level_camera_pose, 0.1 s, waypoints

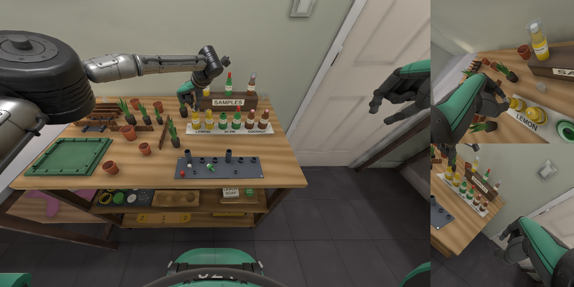R 370 192 259, 0 100 0, -18 0 98, 10, tips 15 29 125, 15 65 125, 6 43 74, -10 40 66, -21 39 59. L -88 345 506, -1 100 -1, 78 0 -62, 2, tips 15 -35 125, 16 -59 126, 7 -44 66, -10 -41 59, -21 -41 54. Base. Head 0 42. Camera 464, 0 75 66, 100 0 0
R592548315500600500482500598010t500500500i500500500m500500500r500500500l500500500 L478586377499600499578500438002t500500500i500500500m500500500r500500500l500500500 B500500500 E500500

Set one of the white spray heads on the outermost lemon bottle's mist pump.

Ri500499500r500499500 L478587377499600499578500438000t501493498i501507498r500500501 E500498
